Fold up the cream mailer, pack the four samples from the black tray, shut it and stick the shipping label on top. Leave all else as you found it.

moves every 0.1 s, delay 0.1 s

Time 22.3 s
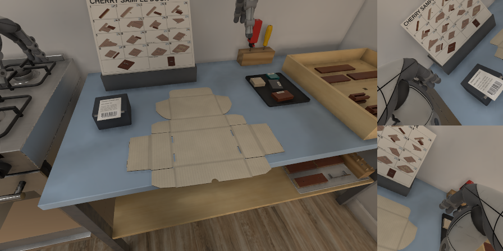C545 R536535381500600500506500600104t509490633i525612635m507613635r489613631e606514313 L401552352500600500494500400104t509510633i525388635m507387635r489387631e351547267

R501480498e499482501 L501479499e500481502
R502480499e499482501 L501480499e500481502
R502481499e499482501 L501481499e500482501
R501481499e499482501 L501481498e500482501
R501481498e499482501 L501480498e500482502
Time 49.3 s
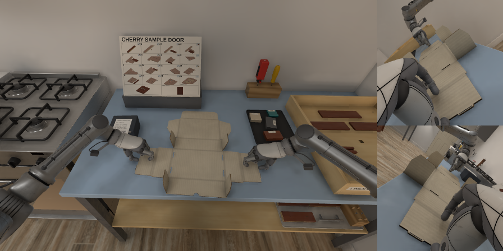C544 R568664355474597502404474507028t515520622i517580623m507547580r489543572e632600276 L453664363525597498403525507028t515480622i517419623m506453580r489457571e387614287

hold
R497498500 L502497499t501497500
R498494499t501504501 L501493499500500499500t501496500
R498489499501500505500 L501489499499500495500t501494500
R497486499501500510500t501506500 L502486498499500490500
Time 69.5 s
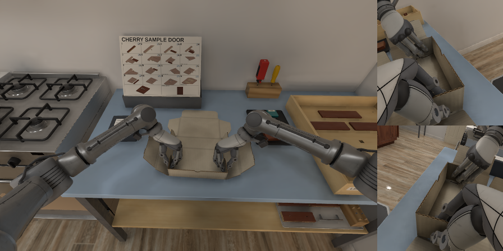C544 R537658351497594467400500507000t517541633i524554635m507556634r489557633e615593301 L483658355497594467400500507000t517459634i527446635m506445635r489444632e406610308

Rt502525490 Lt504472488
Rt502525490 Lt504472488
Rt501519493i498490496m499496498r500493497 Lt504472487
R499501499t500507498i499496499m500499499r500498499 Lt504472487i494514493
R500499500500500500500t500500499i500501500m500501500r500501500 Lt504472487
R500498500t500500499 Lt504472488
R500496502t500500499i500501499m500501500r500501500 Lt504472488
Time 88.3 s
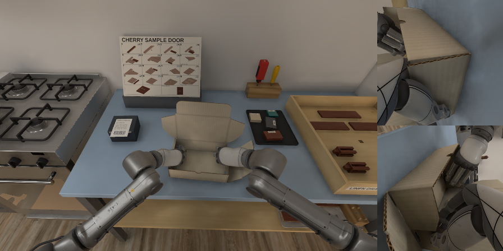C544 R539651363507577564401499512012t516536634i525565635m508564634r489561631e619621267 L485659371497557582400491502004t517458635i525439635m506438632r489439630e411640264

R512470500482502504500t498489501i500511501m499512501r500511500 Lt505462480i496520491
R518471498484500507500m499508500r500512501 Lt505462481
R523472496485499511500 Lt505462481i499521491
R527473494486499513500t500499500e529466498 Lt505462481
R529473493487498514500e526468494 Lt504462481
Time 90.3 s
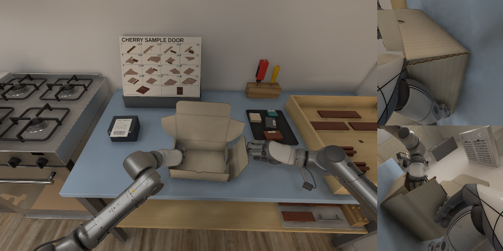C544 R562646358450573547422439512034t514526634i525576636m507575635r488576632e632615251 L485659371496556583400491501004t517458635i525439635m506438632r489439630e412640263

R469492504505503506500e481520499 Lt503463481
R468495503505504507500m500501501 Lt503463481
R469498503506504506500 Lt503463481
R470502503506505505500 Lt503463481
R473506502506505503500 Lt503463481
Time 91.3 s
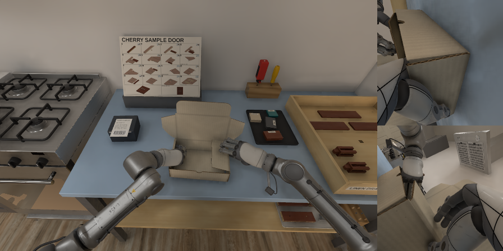C544 R540647362456564563423437512035t514526634i525578636m507576636r488576632e619627251 L485659371496556583400491501004t517458635i525439635m506438632r489439630e412640264

R494506500497500481500i500499500 Lt502463481
R495507500497500481500 Lt502463481
R495507501497500481500i500498499 Lt502463482
R496508501497500481500i500498499 Lt502463482
R496508501496500481500i500498499 Lt502463482
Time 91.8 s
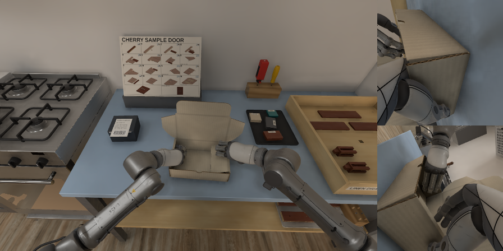C544 R538651362483579559406469514035t514525634i525577635m507576636r488576632e615628258 L485659371496556583400491501004t517458635i525439635m506438632r489439630e412640264

R497508501496500481500i500498500 Lt502463482
R498508500496500481500i500498500 Lt502463482
R499508500496500481500 Lt502463482
R500508500495501482500 Lt502463482
R501508501495505484500i500498500 Lt502463482
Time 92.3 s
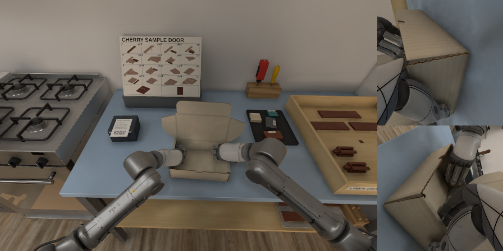C544 R538655362508584553401501515035t514525634i525576635m507576636r488576632e611627266 L485659371496556583400491501004t517458635i525439635m506438632r489439630e412640263

R502508503496510487500 Lt502463482
R502505503496510490500 Lt502463482
R500503502496508491500 Lt502464482
R499501501498505493500i500497500 Lt502464482
Rm500499499 Lt501464482
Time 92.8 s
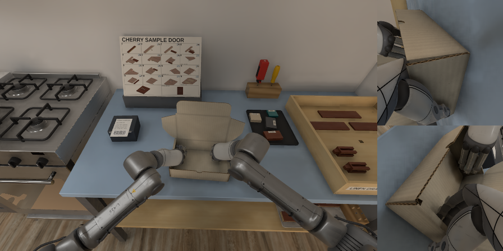C544 R540658363534584543407523528035t514525634i525576635m507576636r488576632e603629274 L485659371496556583400491501004t517458635i525438635m506438632r489439630e413640263

Lt501464482
R502501500 Lt501464482
R502501500500499500500 Lt501464482
R502502504500497500500 Lt501464482
R502502509500495500500i500496500 Lt501464482
R502501508500495500500 Lt501464482
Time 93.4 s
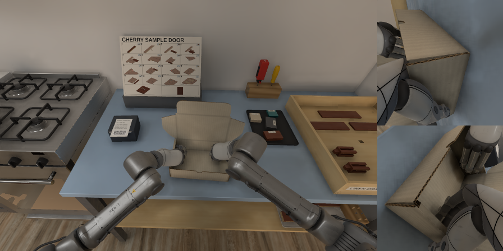C544 R540658363534583544407523527034t514525634i525576636m507576635r488576632e603628275 L485659371496556583400491501004t517458635i525438635m506438632r489439630e413640263

Lt501464482
Lt501464482
Lt501464482
Rt501505500i499501499m500496500r500495500 Lt501464482
Rt502515500i499497499m500490499r500489499 Lt501464482
Rt502515500i501493500m499486494r499486495 Lt501464482
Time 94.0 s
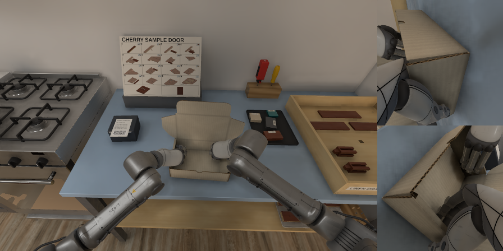C544 R539658365532583545406523523033t515526634i525577636m507575635r489575632e604627277 L485659371496556583400491501004t517458635i525438635m506438632r489439630e413640263

Rt502512500i502493501m499486494r499486495 Lt501464482
Rt503519497i501494501r500487494 Lt501464482
Rt504524495m500489496r501487494 Lt501464482
Rt505528492i499495499 Lt500464482
Rt505528492m500492497r501487493 Lt500464482
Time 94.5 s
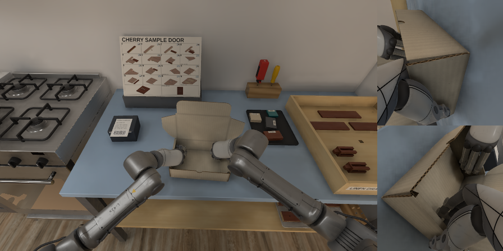C544 R540658365531583546405523522022t516534636i526574637m506570634r487563628e604627276 L485659371496556583400491501004t517458635i525439635m506438632r489439630e412640263

Rt505528491i500496500m500494498 Lt500464482r500503499
Rt505528490i500496500 Lt500464482
Lt500464482
Lt500464482
Lt500464482
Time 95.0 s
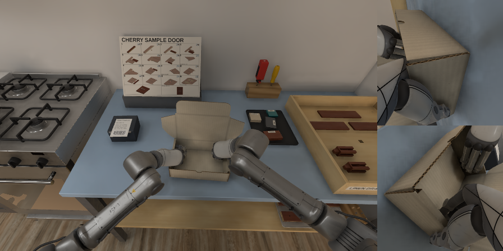C544 R540658366531583546405524522012t517540635i526569637m506567633r488562627e604626277 L485659371496556583400491501004t517458635i525439635m506438632r489439630e412640264

Lt500464482
Rt501506498i498493498m500504502r501503502 Lt500464483i497519492
R498502499505499503500t502519493i497485495m500500501r501506503 Lt500464483
R500502498511496506500t504533485i496479492m500496499r501504503 Lt500464483
R501501497514494508500t506541479i497477491m500493497r500500501 Lt500464482
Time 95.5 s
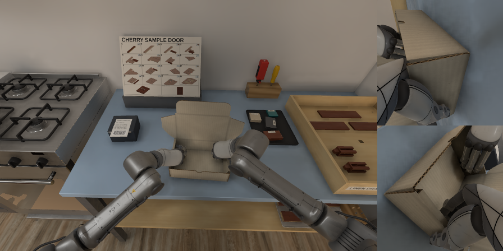C544 R540658366530583548405522522012t517539635i525567636m507568634r489564629e605627275 L485659371496556583400491501004t517458635i526439635m506438632r489439630e412640263

R501500497515493509500t505539480r500498500e510508468 Lt500464482i496518492
R499501497517493507500t504536481i498482493m500497499r500498500 Lt500464482
R498502497518493505500t504535482r500498500 Lt500464482
R496503497517495503500t504535482 Lt500464482i497519491
R495505497517496501500t504535482r500497499 Lt500464482
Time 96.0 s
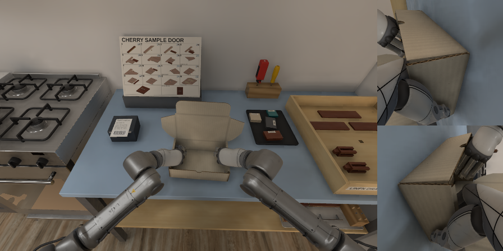C544 R541658366514569571401505515004t517544634i526563635m507564633r489565630e610631259 L485659371496556583400490501004t517458635i525439635m506438632r489439630e412640263

R495507498513497500500t504535482i496483493 Lt500464482i496518492
R495509498507497501500t504536482 Lt500464482i495516493
R496511499504497501500t505536482i496482492 Lt500464482i495517493
R497514499505497501500t505537481 Lt500464483i496519492
R497516499506496502500t505537481 Lt500464482r500503499
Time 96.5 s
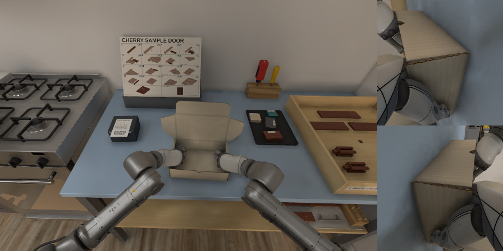C544 R541659366511557582401501512004t517542635i524561635m507563632r489563630e609634253 L485659372495556583400490501004t517458635i526438635m506438632r489439630e412640264

R498517499507494503500t505537481 Lt500464482
R498517499t505538481 Lt500464482i498521490
R499517499t505539481r500499500 Lt499464482
Rt505539481 Lt499464482
Rt505539481 Lt499464482i497519491
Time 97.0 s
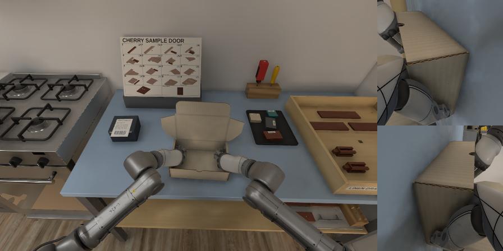C544 R541660366508557582401499510004t517540635i524560634m507562632r489562630e610633254 L485660372495556582400490501004t517458635i525439635m506438632r489439630e413640265

Rt504534485i498486494r500499500 L501504501t499469486i497516493
R499508499505498500500t501515495i499494498 L500501501t499486496i499507498m500501500r500501500
R499499498501500500500t500499500i501500500m500501500r500501500 L500497500500500501500t500501500i501500500m500499500r500499500
R499495499502500501500i501500500 L500495499i501500500
R499493499t500499500i500500499m500501500r500502500 L500493499i500500499m500499500r500499500
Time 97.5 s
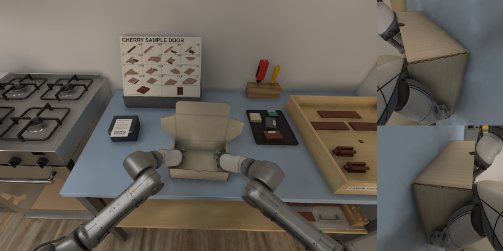C544 R541659365510560580401501512006t517540635i523561635m507562632r489562630e610633253 L485659371495557582401490501006t517459635i525438636m506438632r489439630e412640263

R499487497i499501499m500502500 L499488498t500500499i500500499m500499500r500499500
R500481497502499500500t500499499i499502499m500503500r500503500 L499482498500500500500t500501499i500498499m500497500r500497500
R500475497494499501500t499494499i500507500m500507501r500506500e512487516 L499477496493501498500t499506499i500494500m500493501r500494500
R500470496486498502500t498488499i501512501m500512503r500511501e520477530 L499473494485503494500t498512499i500490500m500488502r500490501
R507469497481501504500t498488500i501514501m500515503r500513501 L494468490479501493500t498513500i499488501m500485503r500488501
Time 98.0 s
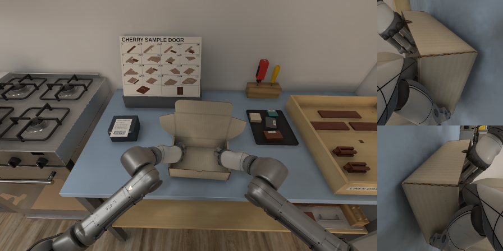C544 R540652364508561579401499511013t516537635i523564634m507566632r489566630e613630255 L484652370496559580400491502012t516462634i525434635m506434632r489435630e410638267

R517470499478507506500t498489500i501512501m500515502r500513501 L488465486476497494500t498512500i500489500m500485502r500487501e487482530
R526472501479512507500t499492500i501508501m500511501r500510501 L484463483475492496500t499509500i500492500m500488501r500489500e492484527
R532475503481515508500i500504500m500505500r500505500 L480464483476488497500i500496500m500494500r500494500e495484525
R535478505482517509500t500498500i500501500r500501500 L474460490478485496500r500498500e494483525
R536479506482517508500m500499500r500498500 L469454500480483494500t500501500m500501500e493481526
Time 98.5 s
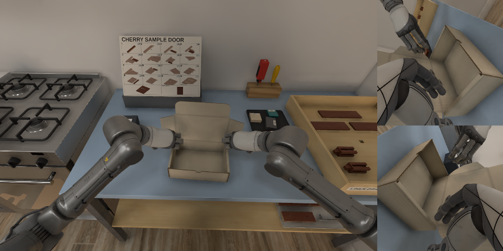C544 R551638363509585551404495526046t514521634i525581636m507585635r489583631e623617267 L478635361498586550400501494046t514479634i525419635m506414635r489418631e403630280

R536480507482517508500m500498500 L466450509484483492500m500502500e492480526
R536480507482518508500m500497500 L465449516488483491500m500503500e492479525
R537481507482518508500m500497500 L465449518490482490500m500503500e492478524
R536480506483517508500m500497500 L466448518490482490500m500503500e493476524
R531483505486514506500 L466449518491483490500e493474524
